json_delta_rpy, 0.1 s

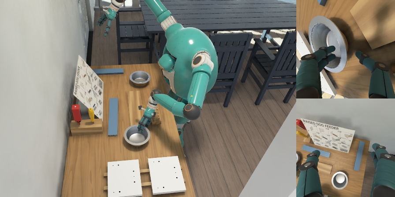R 507 -262 474, 56 0 -83, 4 -100 3, 126, tips 0 -75 146, 12 74 147, -12 74 147. L 413 289 43, 45 32 -83, -68 -48 -55, 50, tips 0 34 146, 12 -33 146, -12 -33 146. Base. Camera 805 1254 1283, -29 -67 -68, -93 36 4

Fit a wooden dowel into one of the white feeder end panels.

{"left": {"position": {"x": 0.7, "y": 0.7, "z": -1.1}}}
